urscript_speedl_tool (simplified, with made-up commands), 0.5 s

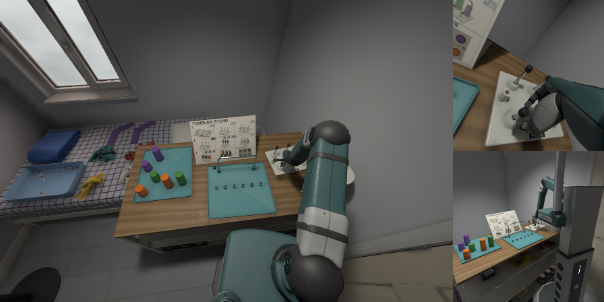R 360 877 578, -1 100 0, 31 0 95, 15, tips 15 26 124, 15 68 125, 7 44 74. Base. Camera 959, 0 79 61, 100 0 0

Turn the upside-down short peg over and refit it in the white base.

speedl(in_tool([0.000, 0.000, 0.001, 0.00, 0.00, 0.00]), a=5)
rq_move(233)
set_thumb([0.000, 0.008, 0.000])
set_index([0.001, -0.010, 0.000])
set_middle([0.000, 0.000, 0.000])
set_base([0.000, 0.000, 0.000])
